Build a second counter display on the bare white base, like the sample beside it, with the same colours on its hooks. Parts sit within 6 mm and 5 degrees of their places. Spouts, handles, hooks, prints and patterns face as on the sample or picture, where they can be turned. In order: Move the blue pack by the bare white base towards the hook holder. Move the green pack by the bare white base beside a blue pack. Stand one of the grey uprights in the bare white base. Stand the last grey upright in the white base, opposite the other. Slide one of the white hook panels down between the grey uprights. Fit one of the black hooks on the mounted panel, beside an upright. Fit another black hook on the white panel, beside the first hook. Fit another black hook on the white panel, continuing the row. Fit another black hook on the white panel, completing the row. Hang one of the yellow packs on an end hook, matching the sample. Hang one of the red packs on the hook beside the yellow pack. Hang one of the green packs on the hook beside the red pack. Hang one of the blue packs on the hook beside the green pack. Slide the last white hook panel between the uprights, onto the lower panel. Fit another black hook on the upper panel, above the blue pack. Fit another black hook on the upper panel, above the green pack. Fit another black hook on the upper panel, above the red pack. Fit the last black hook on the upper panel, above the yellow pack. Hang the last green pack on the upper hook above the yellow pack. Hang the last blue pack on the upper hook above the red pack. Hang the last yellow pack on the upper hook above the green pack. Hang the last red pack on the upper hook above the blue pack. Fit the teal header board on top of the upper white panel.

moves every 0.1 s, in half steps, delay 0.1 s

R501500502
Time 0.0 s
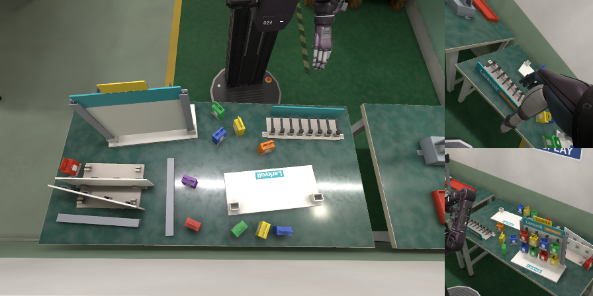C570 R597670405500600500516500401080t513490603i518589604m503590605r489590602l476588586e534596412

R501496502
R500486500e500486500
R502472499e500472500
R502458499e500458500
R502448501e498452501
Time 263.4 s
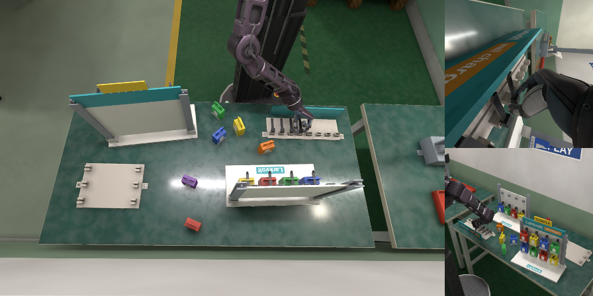C570 R594722352499573432600500499014t513521604i513558605m505537562r492534556l482533550e523643388

hold
hold
hold
R502500499
R501500498
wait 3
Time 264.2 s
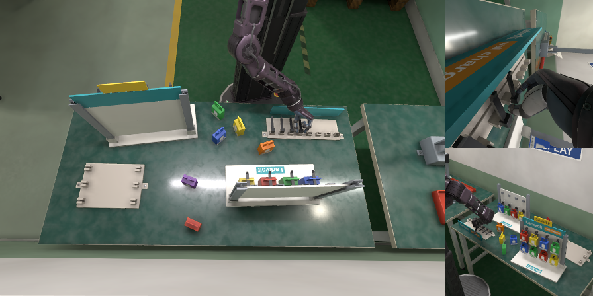C570 R594722352499573432600500499014t513521604i513558605m505537562r492534556l482533550e523643388

Rt500505500i500496500
hold
Rt500505500i500495500
Rt500504500i500495500
Rt499504500i500495500
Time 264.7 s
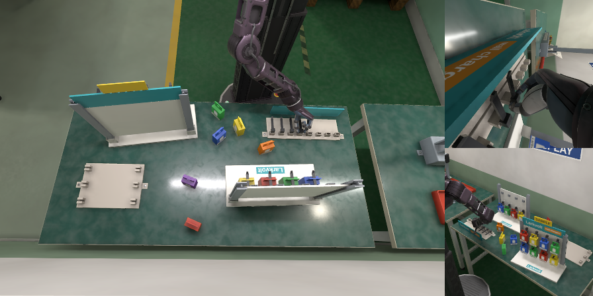C570 R594722352499573432600500499006t513526604i513554605m505536562r492534556l482533550e523643388

Ri500495500
Rt500504499i501495499r500500499
Rt502513495i503486495m500500498r500500498l500500498
Rt503521491i504479490m500500497r500500497l501500498
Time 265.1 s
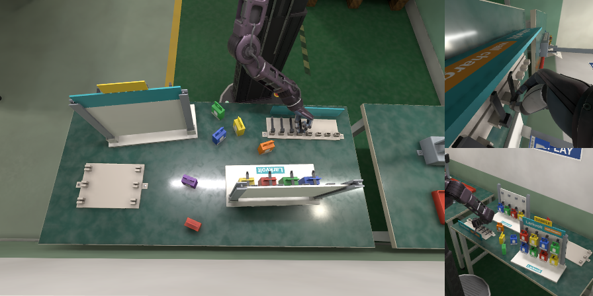C570 R594722352499573432600500499004t513527604i513552606m505537562r492534555l482533550e523643388

Rt503522490i504478489
R502488501t502523490i503477489m500500497r500500498l501500498e495492489
R502470501t502522491m500500497r499500498e486482479
R501448496i504478490r499500498l500500498e475472469
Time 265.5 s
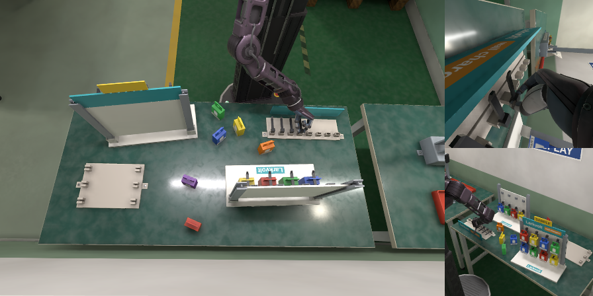C570 R594719352499573432600500499002t513529604i514551605m505537558r492534552l483533547e522642386

R499436488m500500497r500500498l500500498e472464464
R498434469e474458457
R498438451502500499500t504523490m500500498r500500498l500500498e482454455
R498444436502498499500m500500498r500500498
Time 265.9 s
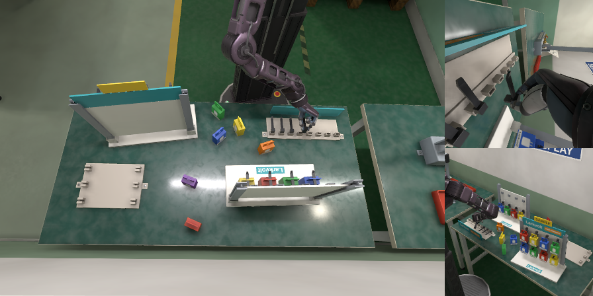C570 R594707346499574432600500499003t512528604i513551605m505537555r492534550l482533545e517634378

R496444431502498499500
R496446431
R494444431502500499500m500501499r500501499l500501499
R496444431
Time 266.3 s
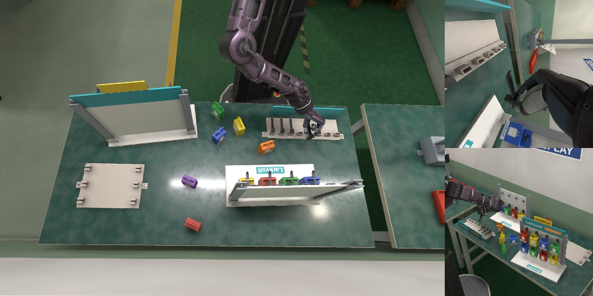C570 R593696333500574433600499500003t513528604i513551605m505537554r492534549l482533544e516624370

R497446433502498499500
R495446433
R495444433r499501499l500501499
R495444433
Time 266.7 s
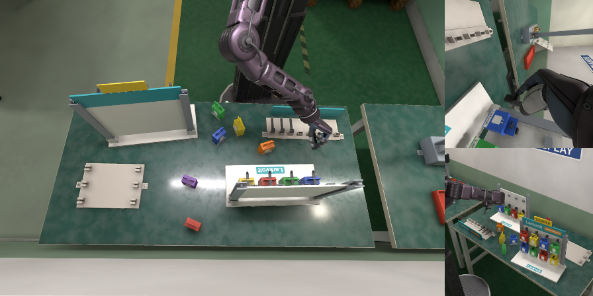C570 R591686319501575434600499501003t513528604i513551605m505538553r492535548l482534543e516614363

R497444433502500499500
R496444431
R496444431502498499500
R497446433
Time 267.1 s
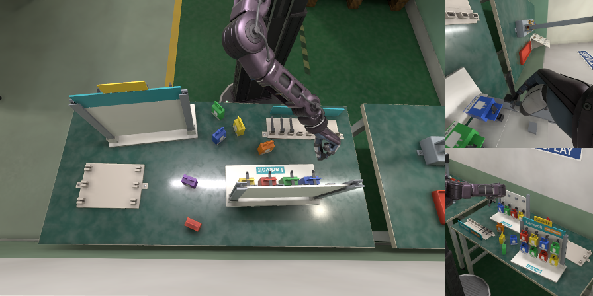C570 R590675305502576435600499501003t513528604i513551605m505538553r491535547l482535543e518603358

R497444433
R495446433502500501500
R495444433
R496448439502498499500
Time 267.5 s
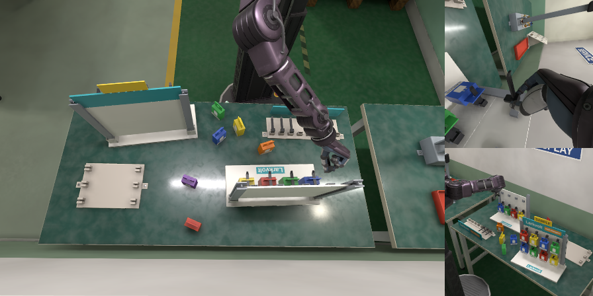C570 R589665292502577436600499502003t513528604i513551605m505538553r491535547l482535543e525591354

R498458453
R498472469
R500486485
hold
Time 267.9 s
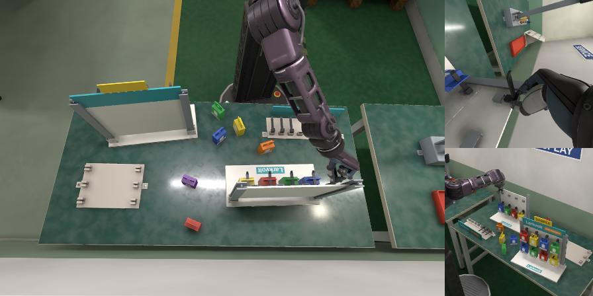C570 R589659284503577436600498502003t513528604i513551605m505538553r491535547l482535543e530586353

hold
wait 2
R501498504
R500498506
hold
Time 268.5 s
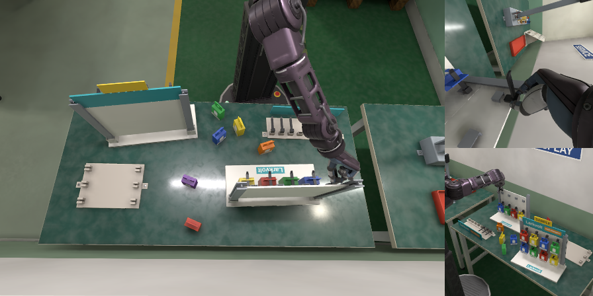C570 R589659284503577436600498502003t513528604i513551605m505538553r491535547l482535543e530586353

hold
hold
R502500501
R504502499501500502500
R505504497
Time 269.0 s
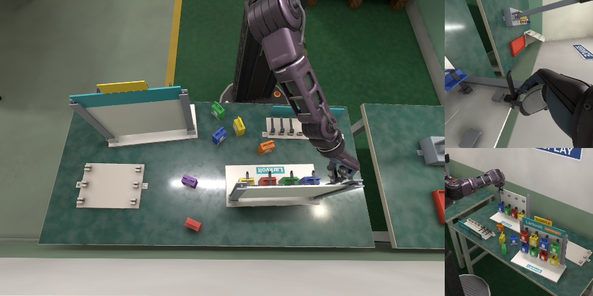C570 R588659284502577436600499502003t513528604i513551605m505538553r491535547l482535543e531586353

R507506496501498502500
R504508499
R502510501501500502500
R501510502
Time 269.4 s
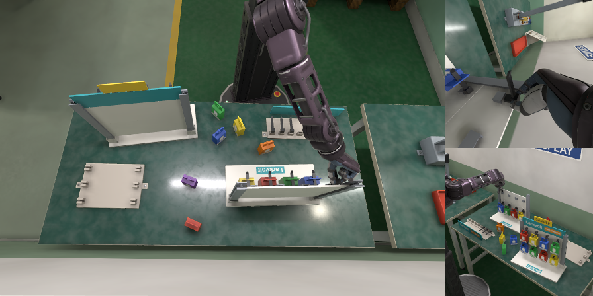C570 R589661284502577437600500503003t513529604i513551605m505538553r491535547l482535543e533587353

R502510501
R502508501
R502510501
R501510502
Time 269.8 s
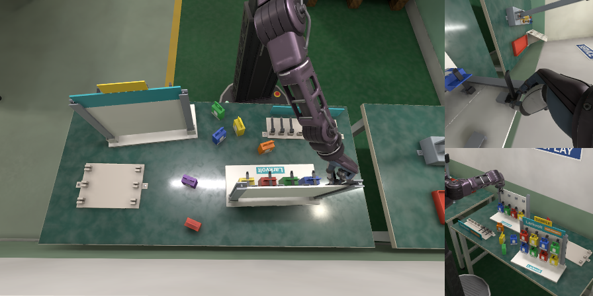C570 R589663284502577437600500503003t513529604i513551605m505538553r491535547l482535543e534589353

R502510501
R502510501
R502512501
R501510502
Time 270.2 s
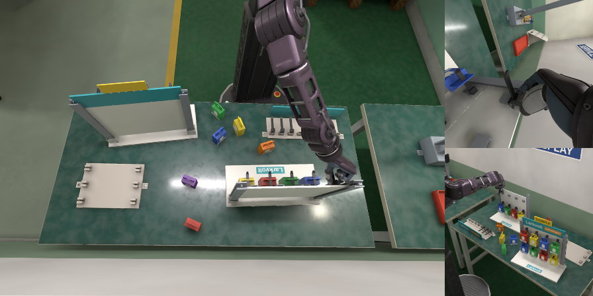C570 R589665283502577437600500503003t513529604i513551605m505538553r491535547l482535543e534591353

R501508502
R502504501
hold
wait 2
Rt502512496i502488496
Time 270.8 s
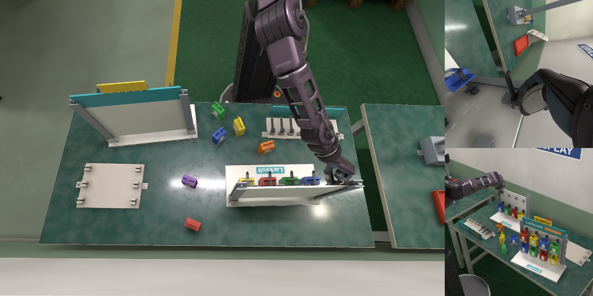C570 R589666284502577437600500503004t513528604i513551605m505538553r491535547l482535543e535592353

Rt501500500i500499500
Rt500498500i500502500
Rt500496500i500504500
Rt500494500i500506500m500500502r500500501l500500501
Rt500493500i500506500m500501503r500499504l501498502
Rt499493500m500499506r500499503l501498504
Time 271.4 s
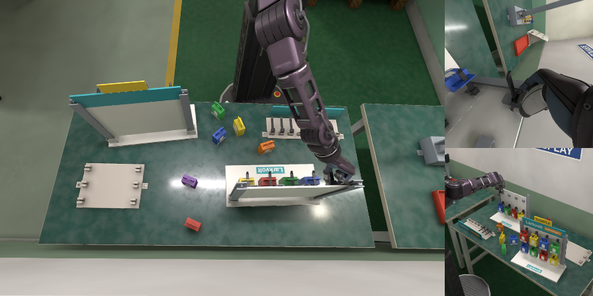C570 R589666283502577437600500503012t513523604i513557605m505538555r491535548l482535544e535592353

Rm500500505r500499505l500499503
R501488510t499497501i499502500m500500504l500500502
R500472523m500499504r500500504l500500504
R499462546t500505499i500495499
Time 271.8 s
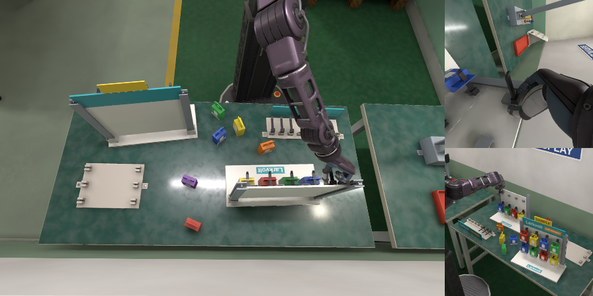C570 R589664285502577437600500503018t513518605i512560605m505537560r491534553l482533547e532589353

R500464570t501512498i502489498m500499500r500500499l501500501
R499484593t500505499i500497499m500500501r500500501l501500501
R499512606498500501500t501507499i501495499m500500499r500500499l500500499e431516514
R498542610t500495501i499505501m500500501r500500502l500500501e442544517
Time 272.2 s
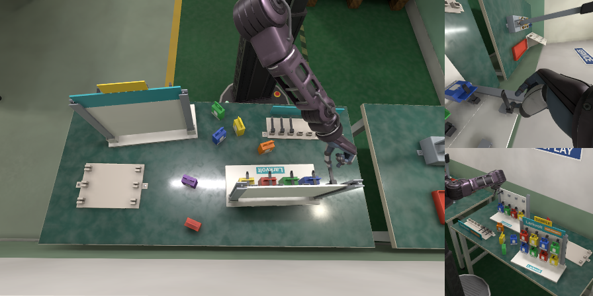C570 R589661301501577436600500502007t513526603i513554604m505536562r491534554l482533549e519586354

R498558604498500499500
R495570600498502499500t499494501
R493576593
R493584591498502501500
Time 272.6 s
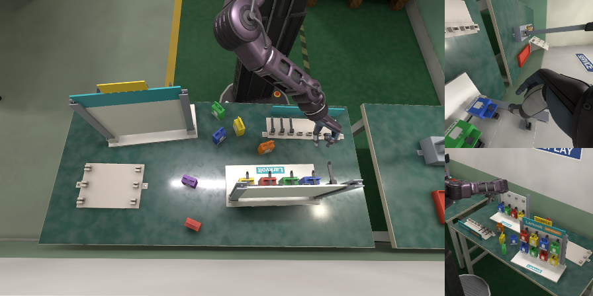C570 R588673320501576435600500501013t513521604i513557605m505536562r491534556l482533550e511601359

R494586588
R494586588498500501500e491582544
R494586586496500501500e496578547
R493588584e501578551
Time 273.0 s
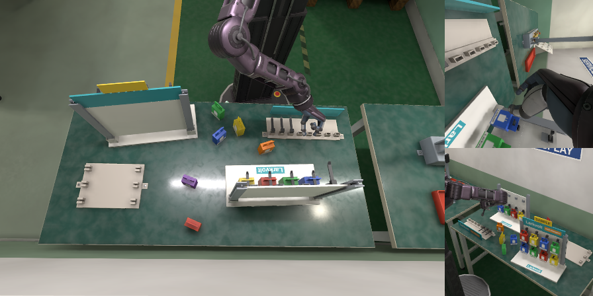C570 R586690337500575434600500501013t512521604i513557605m505536562r491534556l482533550e509617368

R493588584498502501500e504576555
R495586582498502499500e506572556
R495582578
R496570565498500501500
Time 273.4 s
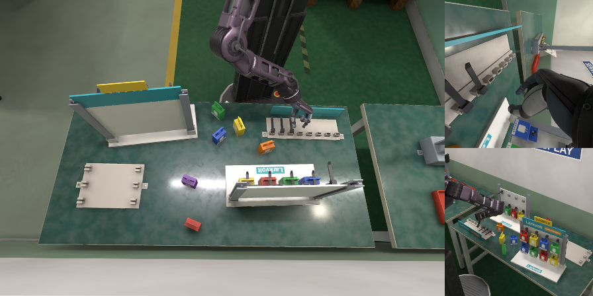C570 R585707353500574433600500500013t512521604i513557605m505536562r491534556l482533550e510631379

R499552550
R500532531
R502516514
R501504504
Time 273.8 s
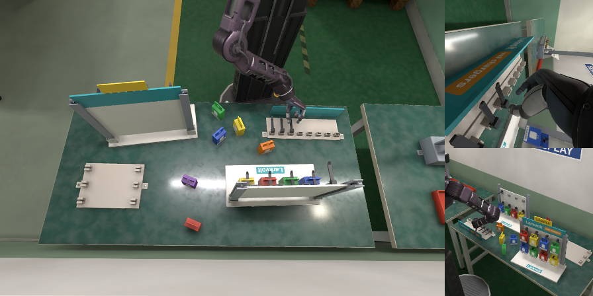C570 R584715360500574432600500500013t512521604i513557605m505536562r491534556l482533550e512637384

hold
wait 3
R501500498
hold
hold
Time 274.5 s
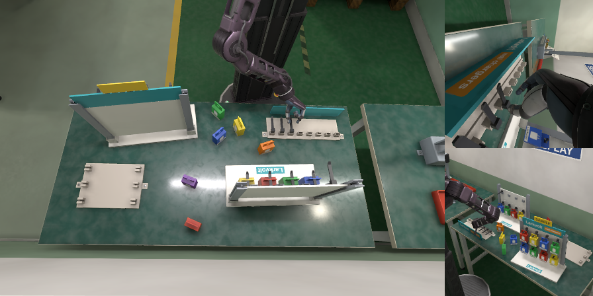C570 R584715359500574432600500500013t512521604i513557605m505536562r491534556l482533550e511637384

hold
R502514485498502499500i500501500
R501530471497504497500
R500536467
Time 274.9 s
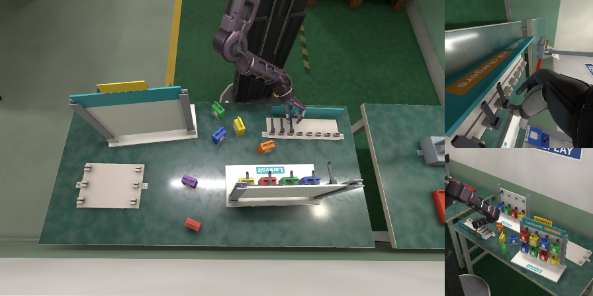C570 R584717358500573432600499499014t512521604i513558605m505536562r491534556l482533550e513638385

R501532471
R502518483
hold
hold
